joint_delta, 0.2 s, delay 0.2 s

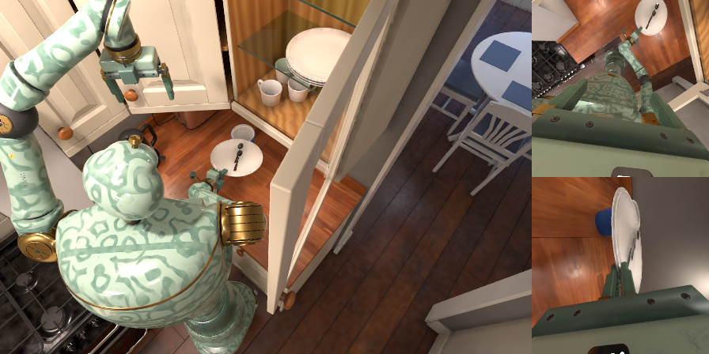R joints 22 6 -62 65 112 91 -16, 479 -141 231, 75 -46 -48, 43 -21 88, 5. L joints 152 -2 -99 58 -90 148 -173, 285 -27 927, 0 0 -100, 0 -100 0, 110. Torso joints 757. Camera -296 -275 1503, 50 -4 -86, -7 -100 0

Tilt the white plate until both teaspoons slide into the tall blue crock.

R527535554591613524327495 L500500501501500500501500
